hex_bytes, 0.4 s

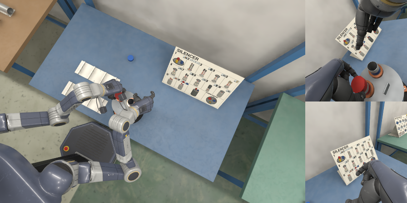R -36 924 208, -9 76 64, 99 0 13, 44, tips 15 7 125, 15 87 126, 6 44 74, -10 40 66, -21 39 60. L -171 973 214, 4 100 -7, -84 0 -53, 23, tips 17 -20 124, 16 -70 125, 6 -45 62, -10 -43 56, -22 -42 51. Base. Camera 1260, 1 98 18, 100 -1 0

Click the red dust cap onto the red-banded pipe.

8008008008008008008CF8008008008008008008008008008008008008008008007FF809805800800800ED48007BE7E680683E7DD800800800800800800800800800800800800
